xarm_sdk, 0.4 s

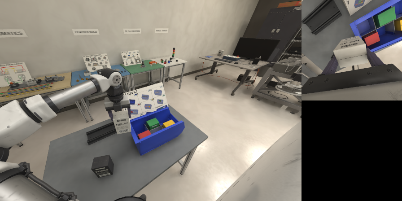R 661 -82 297, 0 0 -100, -24 -97 0, 79. Base. Head -28 36. Camera 247 -41 685, 71 -38 -59, -47 -88 0
arm.set_servo_cartesian([660.6, -81.9, 297.0, 179.8, 0.2, -14.1])
arm.set_gripper_position(610)
base.move(0.0, 0.0, 0.0)
head.move(-28.0, 36.1)

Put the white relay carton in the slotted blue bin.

arm.set_servo_cartesian([667.8, -184.9, 298.2, 179.5, 0.0, -9.5])
arm.set_gripper_position(589)
